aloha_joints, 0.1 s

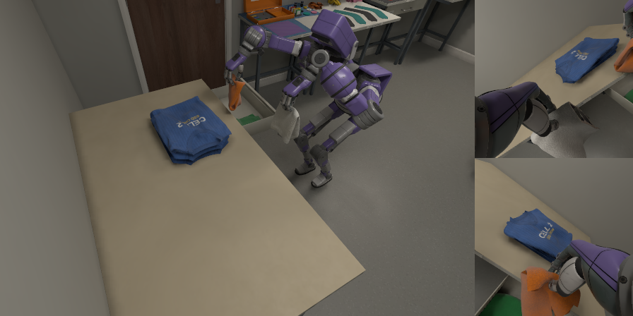R joints 142 40 -76 89 72 -88 48, 642 -161 967, 0 0 -100, 100 -1 0, 8, tips 11 36 123, 22 59 125, 4 60 125, -13 56 122. L joints 137 44 -60 108 73 -104 56, 550 160 998, 0 0 -100, -100 0 0, 4, tips 12 -41 123, 20 -59 125, 5 -60 125, -12 -55 122. Torso joints 218. Base. Camera 1226 899 1697, -34 -59 -73, -88 48 2
[2.392, 0.773, -1.046, 1.890, 1.275, -1.823, 0.980, 0.04, 0.012, -0.041, 0.123, 0.020, -0.059, 0.125, 0.005, -0.060, 0.125, -0.012, -0.055, 0.122, 2.472, 0.694, -1.327, 1.560, 1.251, -1.538, 0.837, 0.08, 0.011, 0.036, 0.123, 0.022, 0.059, 0.125, 0.004, 0.060, 0.125, -0.013, 0.056, 0.122, 0.218, 0.000, 0.000, 0.000]

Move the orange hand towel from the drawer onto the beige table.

[2.391, 0.777, -1.044, 1.891, 1.275, -1.821, 0.978, 0.00, 0.018, -0.058, 0.116, 0.020, -0.049, 0.121, 0.005, -0.054, 0.123, -0.012, -0.054, 0.122, 2.473, 0.690, -1.328, 1.559, 1.250, -1.540, 0.840, 0.00, 0.017, 0.055, 0.116, 0.021, 0.049, 0.121, 0.004, 0.053, 0.123, -0.013, 0.054, 0.121, 0.218, 0.006, 0.034, 0.000]
